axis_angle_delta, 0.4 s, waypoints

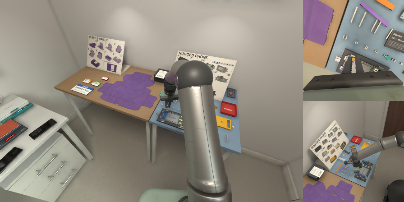R 614 87 58, 0 0 -100, 18 -98 0, 11. Base. Camera 14 156 691, 71 5 -70, 7 -100 0

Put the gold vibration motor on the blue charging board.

position: -6.4 2.4 -0.6; rotation: -0.07 0.28 0.96 0.6; gripper: 0.7
base: 0.0 0.0 0.0
